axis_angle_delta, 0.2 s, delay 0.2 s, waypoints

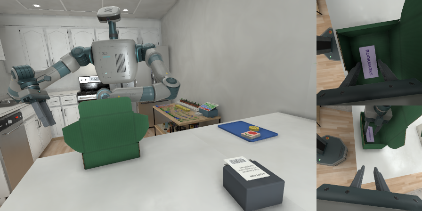R 550 -253 1108, 19 38 -91, 98 0 20, 35. L 558 18 959, 0 0 -100, 97 26 0, 66. Base. Camera 1303 222 1325, -97 5 -22, 6 100 -6

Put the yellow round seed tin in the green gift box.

right position: 0.0 0.1 0.0; rotation: -0.68 0.10 0.73 0.2
left position: -0.9 2.1 9.7; rotation: -0.22 -0.87 0.44 0.2
base: 0.0 0.0 0.0
